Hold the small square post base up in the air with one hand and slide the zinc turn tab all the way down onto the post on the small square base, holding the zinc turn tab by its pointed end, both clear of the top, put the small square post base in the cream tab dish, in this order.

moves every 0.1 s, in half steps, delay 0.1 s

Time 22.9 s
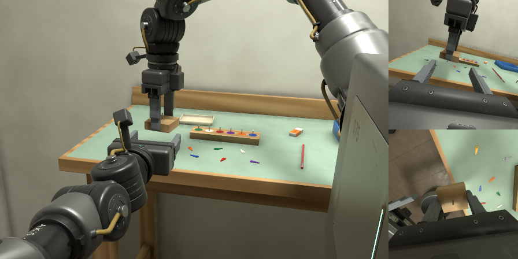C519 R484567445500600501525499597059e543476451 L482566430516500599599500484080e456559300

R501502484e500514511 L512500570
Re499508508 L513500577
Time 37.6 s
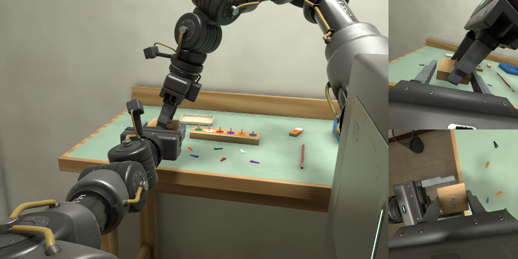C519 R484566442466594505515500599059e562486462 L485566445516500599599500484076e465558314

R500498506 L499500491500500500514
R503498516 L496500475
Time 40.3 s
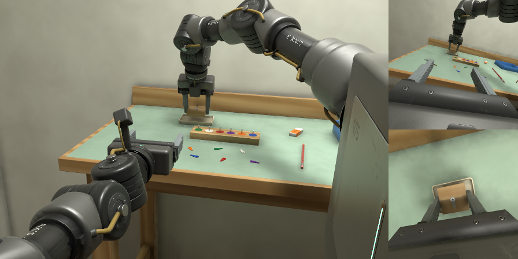C519 R504586542505594534599500486059e536511467 L482566429516500599599500484090e456559299

R502520501
R503524499
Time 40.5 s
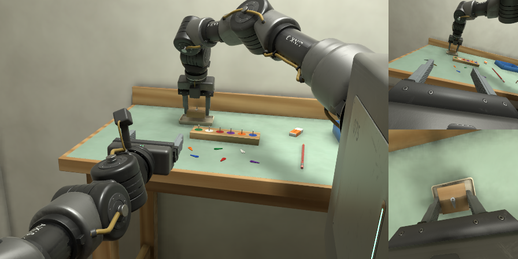C519 R504588542505594534599500486059e536512467 L482566429516500599599500484090e456559299

R501522498
R500518500
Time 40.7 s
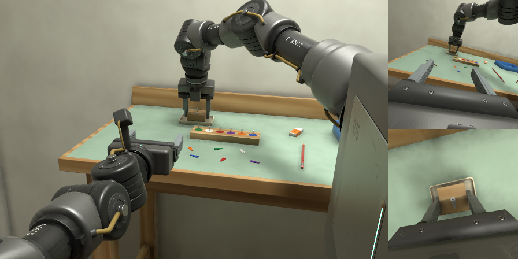C519 R504590542505594534599500486059e537513468 L482566429516500599599500484090e456559299

R498510499
hold
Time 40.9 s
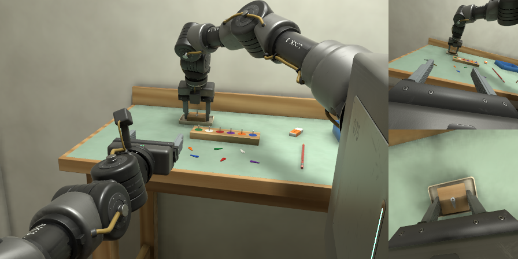C519 R504591542505594534599500486059e536514468 L482566429516500599599500484090e456559299

hold
hold
R500500500500500500511
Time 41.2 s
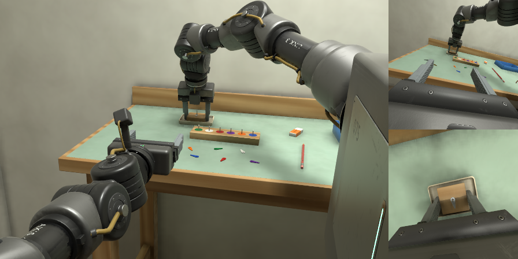C519 R504591542505594534599500486059e536514468 L482566429516500599599500484090e456559299

hold
hold
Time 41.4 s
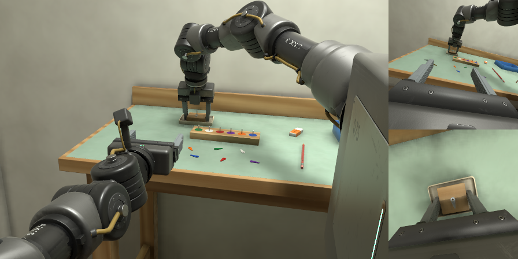C519 R504592542505594534599500486070e536514468 L482566429516500599599500484090e456559299

hold
R501496498
R501482496
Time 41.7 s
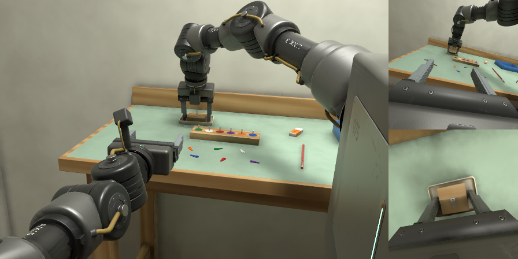C519 R504591542505594534599500486070e536514468 L482566429516500599599500484090e456559299

R500464494
R498438489
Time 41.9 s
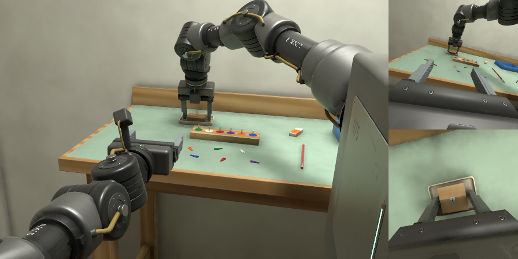C519 R504589542505594534599500486070e537512467 L482566429516500599599500484090e456559299

R498418480
R506412464e530442492
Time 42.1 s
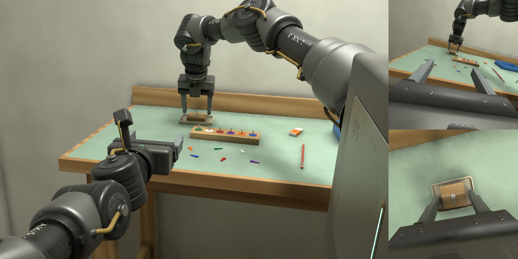C519 R504581540504594534599500486070e538507466 L482566429516500599599500484090e456559299

R515420452e549438494
R520444450e554444496
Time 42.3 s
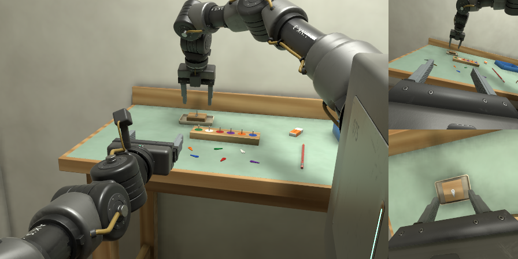C519 R505573536504594534599500487070e543501466 L482566429516500599599500484090e456559299

R518470460
R510492476
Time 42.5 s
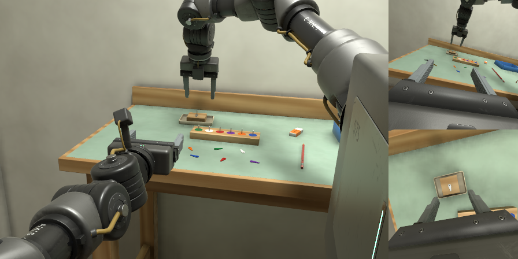C519 R507569531504594534599500486070e548496465 L482566429516500599599500484090e456559299

R503500491
hold
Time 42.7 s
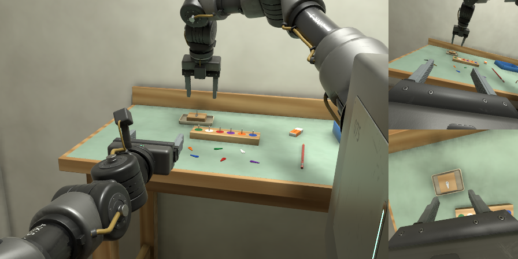C519 R507569530505594534599500486070e549496465 L482566429516500599599500484090e456559299

hold
hold
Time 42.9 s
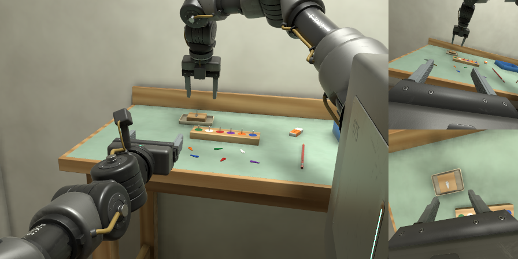C519 R507569530505594534599500486070e549496465 L482566429516500599599500484090e456559299

hold
hold
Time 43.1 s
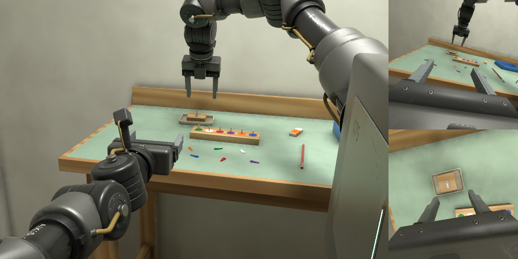C519 R507569530505594534599500486070e549496465 L482566429516500599599500484090e456559299

hold
hold
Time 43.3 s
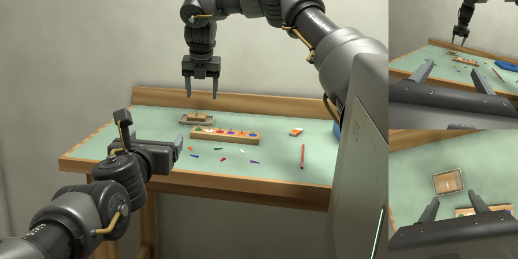C519 R507569530505594534599500486070e549496465 L482566429516500599599500484090e456559299

hold
hold
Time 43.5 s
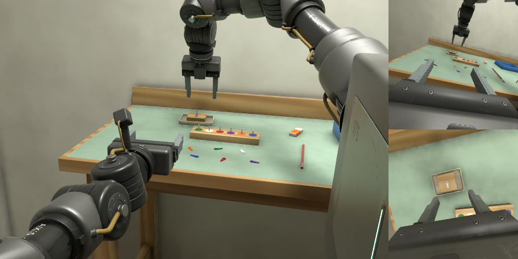C519 R507569530505594534599500486070e549496465 L482566429516500599599500484090e456559299

done
